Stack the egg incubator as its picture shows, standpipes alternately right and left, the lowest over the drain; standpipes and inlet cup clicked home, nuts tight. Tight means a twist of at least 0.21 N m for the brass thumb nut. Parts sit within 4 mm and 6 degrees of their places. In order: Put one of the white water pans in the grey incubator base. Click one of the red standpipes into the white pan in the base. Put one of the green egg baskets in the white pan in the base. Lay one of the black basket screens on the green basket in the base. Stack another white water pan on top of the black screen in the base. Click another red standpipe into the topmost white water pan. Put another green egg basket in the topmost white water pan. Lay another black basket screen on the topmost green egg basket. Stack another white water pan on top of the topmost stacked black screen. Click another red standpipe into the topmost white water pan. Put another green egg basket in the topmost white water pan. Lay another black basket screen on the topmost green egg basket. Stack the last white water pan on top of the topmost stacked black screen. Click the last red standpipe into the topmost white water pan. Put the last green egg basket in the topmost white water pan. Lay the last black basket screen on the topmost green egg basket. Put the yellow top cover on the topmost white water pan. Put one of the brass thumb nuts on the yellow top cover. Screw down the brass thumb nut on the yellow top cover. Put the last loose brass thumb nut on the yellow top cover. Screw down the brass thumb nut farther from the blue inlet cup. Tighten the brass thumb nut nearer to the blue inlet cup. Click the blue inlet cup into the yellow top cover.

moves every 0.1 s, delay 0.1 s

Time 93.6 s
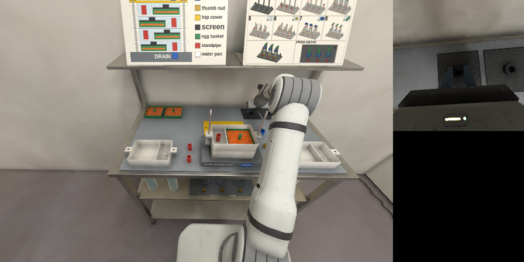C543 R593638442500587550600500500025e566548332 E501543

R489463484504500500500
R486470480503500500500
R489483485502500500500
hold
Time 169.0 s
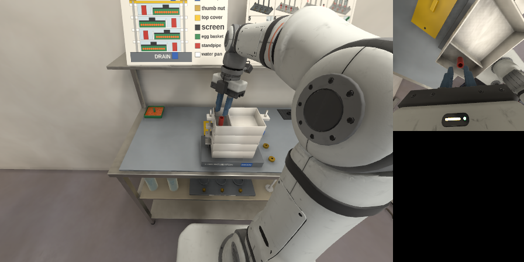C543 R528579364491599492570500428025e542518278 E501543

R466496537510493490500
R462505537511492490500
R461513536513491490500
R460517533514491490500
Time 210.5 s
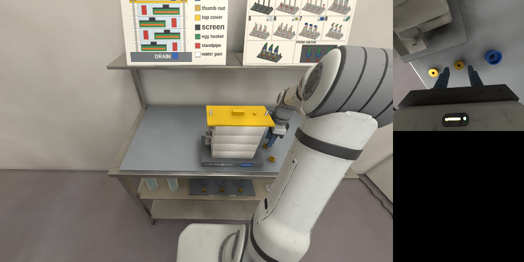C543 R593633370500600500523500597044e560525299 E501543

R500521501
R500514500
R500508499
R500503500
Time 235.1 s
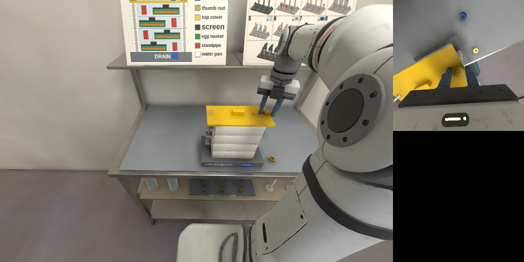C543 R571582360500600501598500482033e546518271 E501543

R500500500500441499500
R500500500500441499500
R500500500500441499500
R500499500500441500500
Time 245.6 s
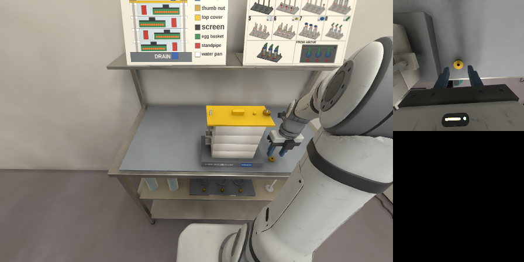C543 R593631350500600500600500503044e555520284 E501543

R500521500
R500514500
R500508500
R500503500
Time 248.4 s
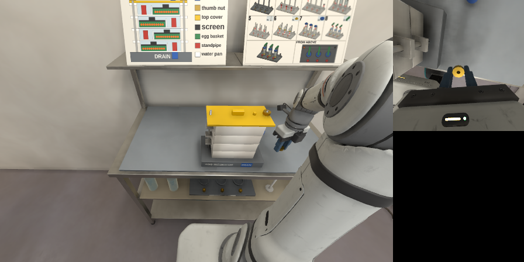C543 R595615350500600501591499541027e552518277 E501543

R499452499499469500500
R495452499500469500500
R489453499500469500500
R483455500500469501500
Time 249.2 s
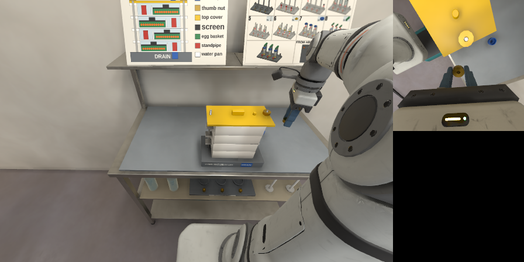C543 R584581349501600500532500595027e545517266 E501543

R462470503500470501500
R461472503500470501500
R460476504500469501500
R459478504500469500500
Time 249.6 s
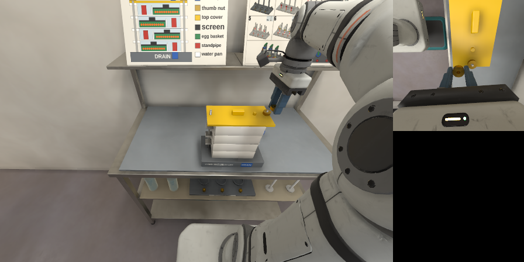C543 R566568350501600500483500599027e544517261 E501543

R459481505500469500500
R458483506500469501500
R458487507500469501500
R458490508500470501500
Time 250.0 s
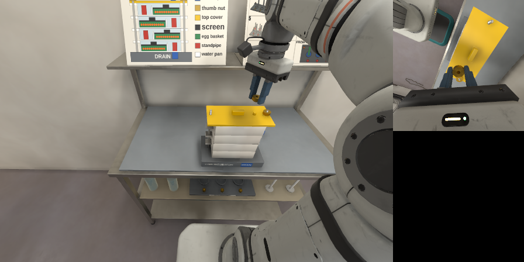C543 R549561353501600500443501582027e544517262 E501543

R459495509500470501500
R459500510500469501500
R461506509501469501500
R462511508501470501500
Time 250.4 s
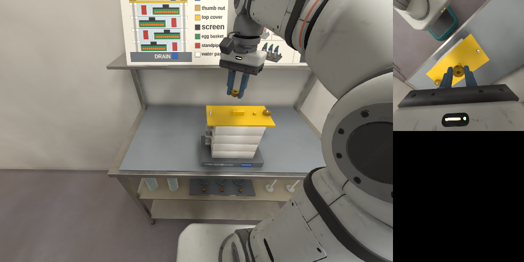C543 R533560356501600500413501550027e544517266 E501543

R466517507500470500500
R470521506500470500500
R479524504500473501500
R489524502500479501500
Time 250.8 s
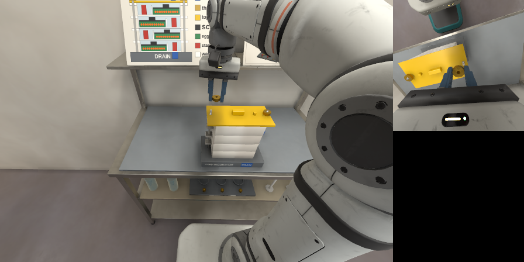C543 R521568359501600500401501511027e543517269 E501543

R495518501500486501500
R497510501501492500500
R499503500
hold
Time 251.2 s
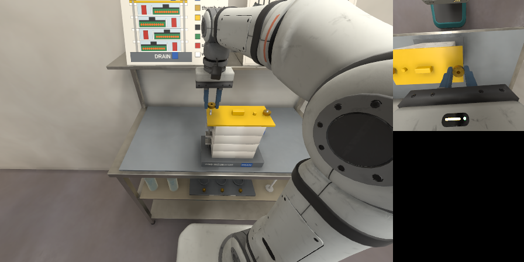C543 R519573359501600501400501497027e542517269 E501543

R500500500
R500500500
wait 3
R500504504
R500509507
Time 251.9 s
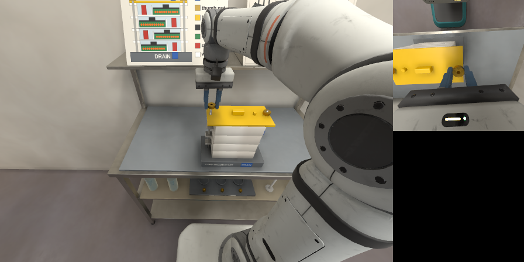C543 R519574360501600501400501497027e542517270 E501543

R500510506499500500500
R500507503
R500506500
R500506500
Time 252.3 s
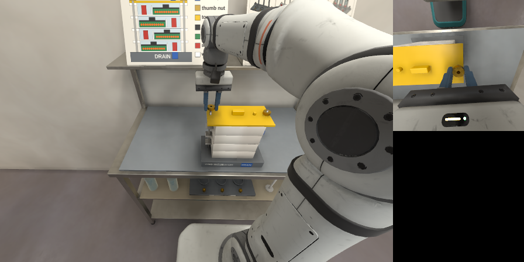C543 R519577361501600500400501497027e542518272 E501543

hold
hold
hold
R500506499
R500511499
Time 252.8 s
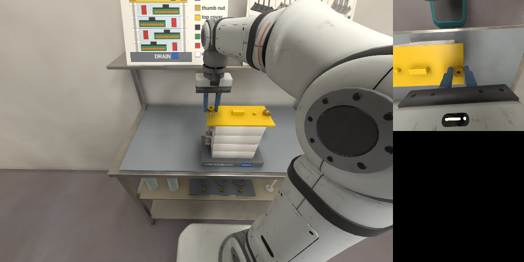C543 R519578361501600501400501497027e542518271 E501543

R500509499500502500500
R500503499500507500500
R500502499500526500500
R500502499500545501500
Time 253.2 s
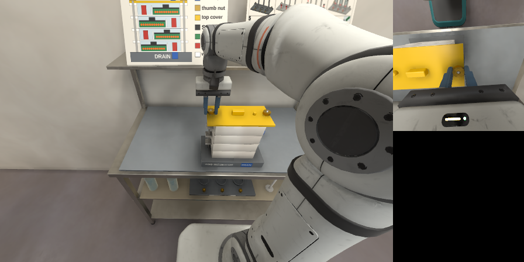C543 R519581361501600501400501504027e542518271 E501543

R500502499500557501500
R500502499499560500500
R500502499499560500500
R500502499499560500500
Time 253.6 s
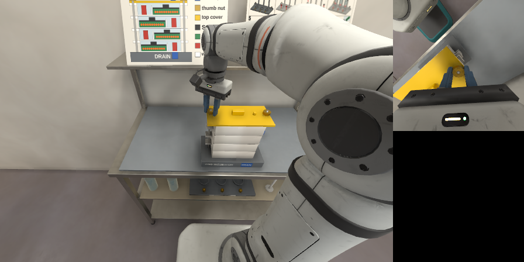C543 R519581361501600501432500573027e542518271 E501543

R500502499499560500500
R500502499499560500500
R500501499500560500500
R500501499500560500500
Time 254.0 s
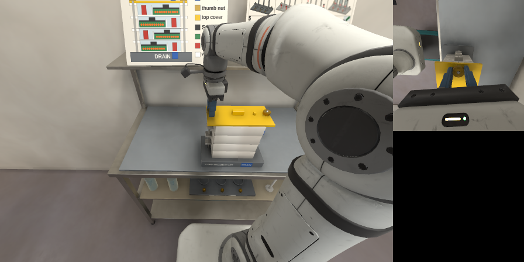C543 R519581361501600501508499600027e542518271 E501543

R500501499499559501500
R500501499499559501500
R500501499500560500500
R500501500499560500500
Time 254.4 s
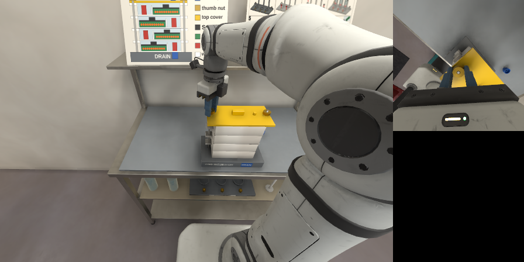C543 R519581361500600501579499562027e542518271 E501543

R500501500499560500500
R500501500500560500500
R500501500500560500500
R500501500500560500500
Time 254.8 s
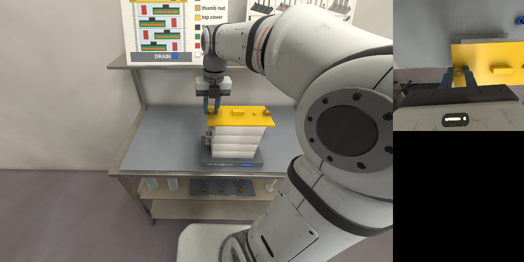C543 R519581361501600501599499483027e542518272 E501543

R500501500500559500500
R500501500500559500500
R500501500500560500500
R500501499500560500500
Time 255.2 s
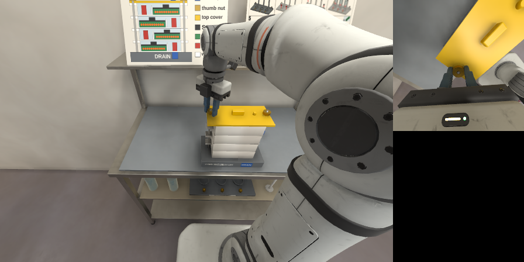C543 R519581361501600501563500422027e542518272 E501543

R500501499500560500500
R500501499500559500500
R500501499500559500500
R500501499500560500500
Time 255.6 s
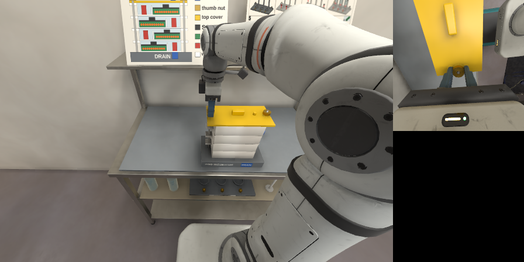C543 R519581361501600501475501403027e542518271 E501543

R500501499500560500500
R500501499500556500500
R500501499500536500500
R500501499500515500500
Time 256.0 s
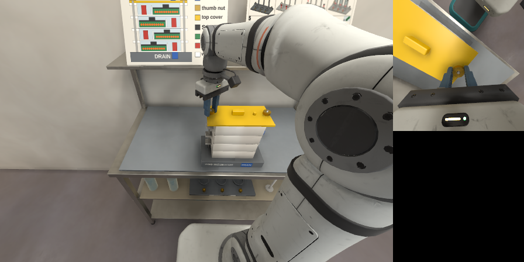C543 R519581361501600501414501450027e542518272 E501543

hold
hold
R500501499500500500514
R500501499500496500506
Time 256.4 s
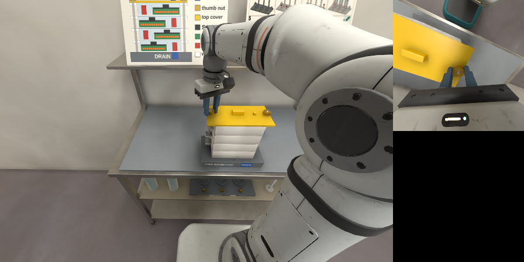C543 R519581361501600501411501455027e542518272 E501543

R500501499500476500500
R500499500500455500500
R500499500500444500500
R500500500500441500500
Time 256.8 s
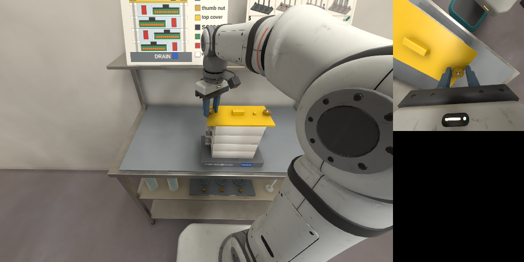C543 R519582361501600501429501430033e542518271 E501543

R500500500500441500500
R500500500500441500500
R500500500500441500500
R500500500500440500500
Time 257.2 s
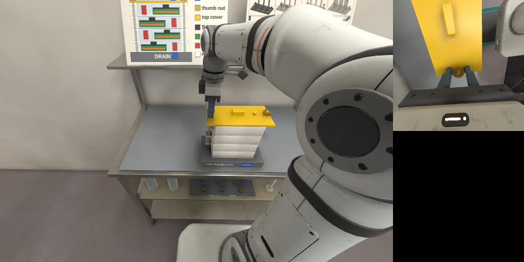C543 R519582361501600501514501401033e542518271 E501543

R500500500500440500500
R500499500500441500500
R500500500500441500500
R500500500500441500500
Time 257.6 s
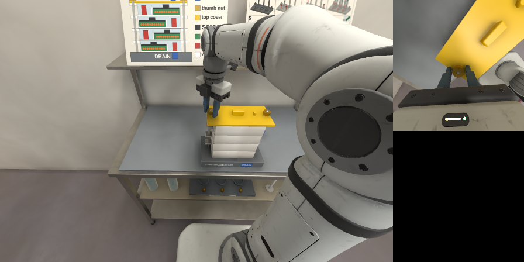C543 R519581361501600501583500444033e542518271 E501543

R500500500500440500500
R500500500500441500500
R501500500500441500500
R501500500500441500500
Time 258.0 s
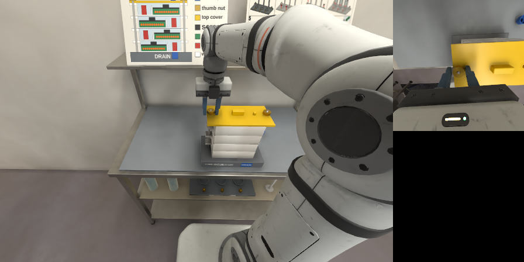C543 R519582361500600501599500513033e542518271 E501543

R500500500500440500500
R500500500500440500500
R500500500500441500500
R500499500501441500500
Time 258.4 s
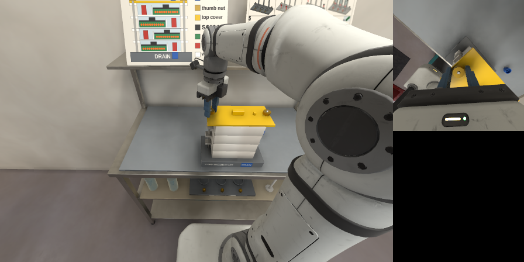C543 R519582361500600500547500588033e542518272 E501543

R500499500501441500500
R500500500500441500500
R500500500500441500500
R500500500500440500500
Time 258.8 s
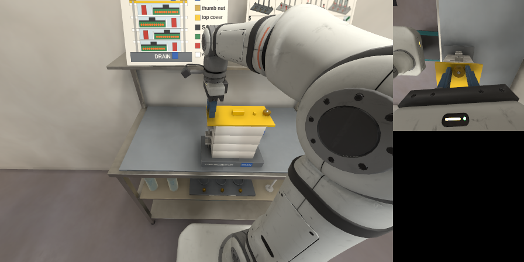C543 R519581361500600501477499597033e542518272 E501543

R500499499501440500500
R500500500501441500500
R500500500500441500500
R500500500500444500467
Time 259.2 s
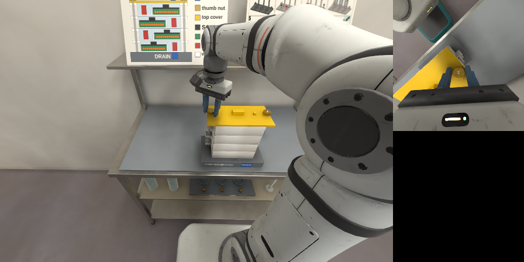C543 R519581361500600501408500539033e542518272 E501543

R500500500500463500500
R500500500500489500500
R500500500500521500500
R500500500500544500500
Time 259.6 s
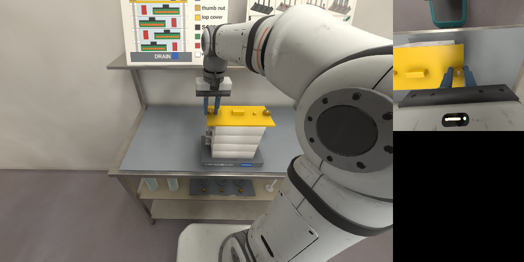C543 R519582361501600500400501501025e542518272 E501543

R500500500500557500500
R500500500500560500500
R500500500500560500500
R500500500500559500500
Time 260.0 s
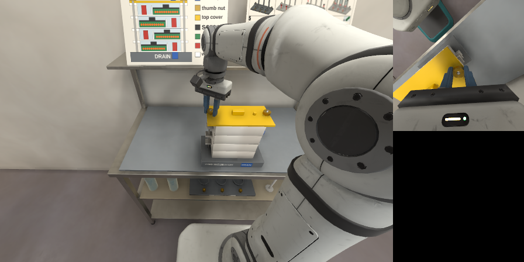C543 R519582361500600501430500571025e542518271 E501543

R501500500500559500500
R501500500500559500500
R501499500500560500500
R501499499500560500500
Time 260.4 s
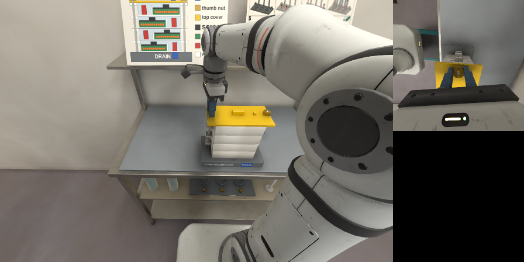C543 R519582361500600501505499600025e542518271 E501543

R501499499500560500500
R501499499499559500500
R501499499499559500500
R501499499500559500500
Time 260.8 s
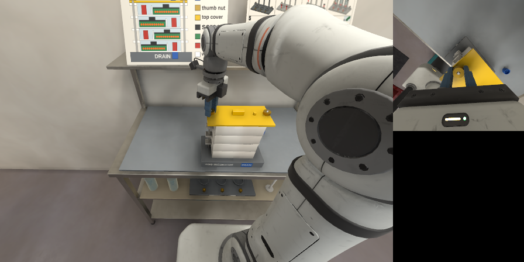C543 R519582361500600501571499571025e542518271 E501543

R500499499500560500500
R500499499500560500500
R500499499500560500500
R500499499500559501500
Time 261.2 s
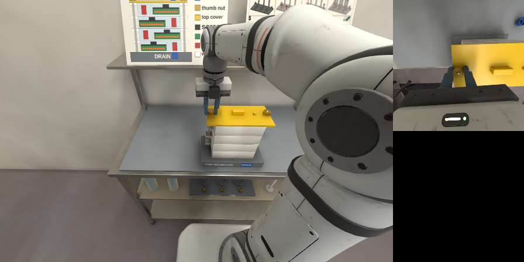C543 R519582361501600501599499484025e542518271 E501543

R500499499500559501500
R500499499500559500500
R500499499500560500500
R500499499500560501500
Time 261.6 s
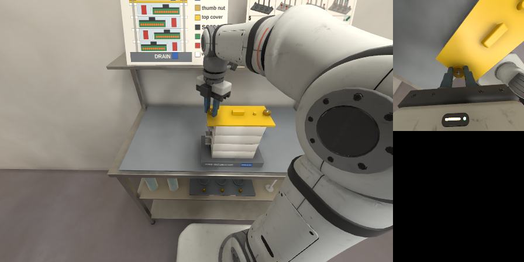C543 R519582361501600501555500416025e542518271 E501543

R500499499500560501500
R499499499500559500500
R499499499500559500500
R499499499500559501500
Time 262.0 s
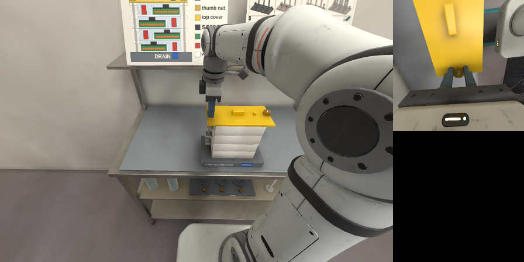C543 R519582361501600501475501403025e542518271 E501543

R499499500500560500500
R500499500500556500500
R500499500500536500500
R500499500500515500500
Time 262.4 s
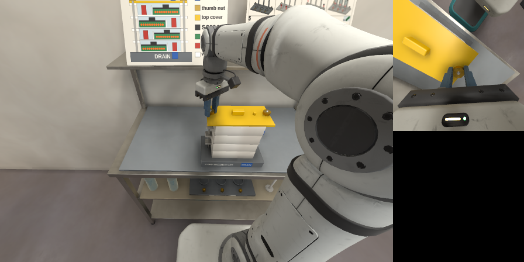C543 R519582361501600501413501450025e542518272 E501543

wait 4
R500498500
hold
hold
R500498500500500500514
R500499500500496500508
